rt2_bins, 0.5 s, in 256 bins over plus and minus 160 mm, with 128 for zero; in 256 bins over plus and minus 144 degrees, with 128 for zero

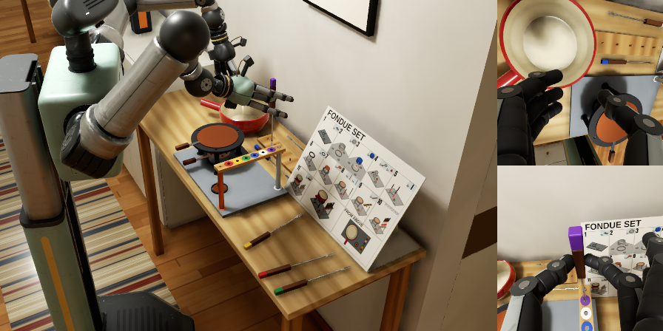R 542 37 361, 86 32 -40, 35 -94 0, 8, tips 0 -15 145, 23 79 145, 0 11 146, -23 87 141. L 485 425 204, 23 -23 -95, 32 -90 29, 42, tips 0 31 145, 23 -29 147, 0 -29 147, -23 -30 147. Base. Camera 265 -1345 1135, 12 80 -59, 99 -16 -1

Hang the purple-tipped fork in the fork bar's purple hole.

0 128 128 119 128 128 128 255 128 128 128 128 128 128 128 128 128 128 128 128 128 128 128 128 128 128 170 128 128 128 128 128 128 128 128 128 128 128 128 128 128 128
